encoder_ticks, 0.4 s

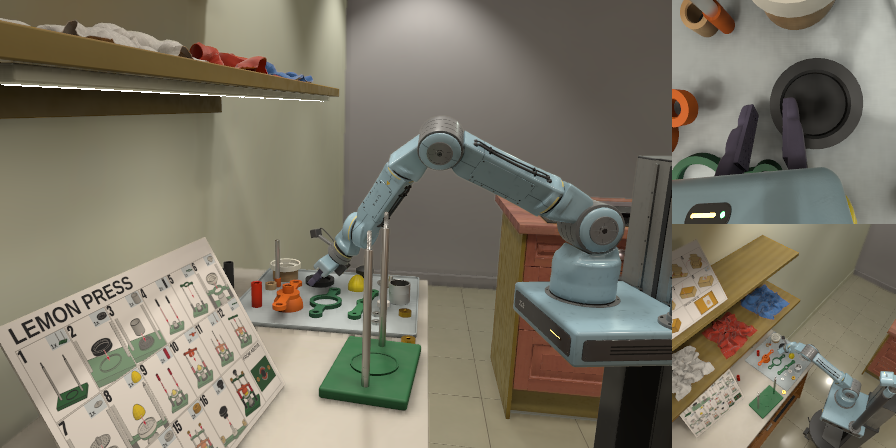R joints -1 58 -29 95 124 19 68, 694 -223 28, 58 -27 -77, -42 -91 -1, 27. Torso joints 596. Base. Camera 733 1178 495, -6 -97 -22, -100 6 1
2042,2708,1719,3134,3460,2267,2822,27,596,0,0,2048

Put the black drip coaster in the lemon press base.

2038,2715,1714,3133,3467,2274,2818,27,596,0,0,2048
